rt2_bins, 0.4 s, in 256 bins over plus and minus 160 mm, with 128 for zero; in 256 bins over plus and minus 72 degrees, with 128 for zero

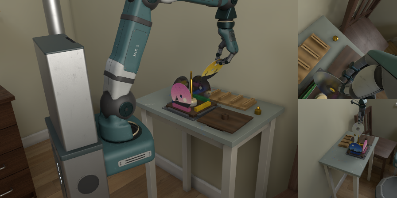R 540 87 239, -14 58 -80, 18 -78 -60, 0, tips 15 40 124, 24 54 125, 6 53 125. Base. Camera -214 -798 565, 40 83 -39, 89 -46 -6

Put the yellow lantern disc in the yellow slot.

0 105 113 71 128 128 126 255 128 128 128 128 128 128 128 128 128 128 128 128
